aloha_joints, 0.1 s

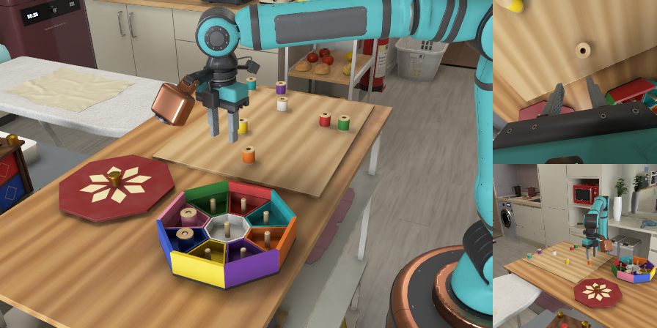R joints -22 9 86 0 85 -52, 699 263 94, 0 0 -100, -96 27 1, 43. Base. Camera 288 1107 579, 34 -79 -52, -93 -38 -2
[-0.390, 0.157, 1.494, 0.003, 1.491, -0.904, 0.39, 0.000, 0.000, 0.000]

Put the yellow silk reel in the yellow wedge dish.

[-0.257, 0.136, 1.521, -0.004, 1.485, -1.035, 0.39, 0.000, 0.000, 0.000]
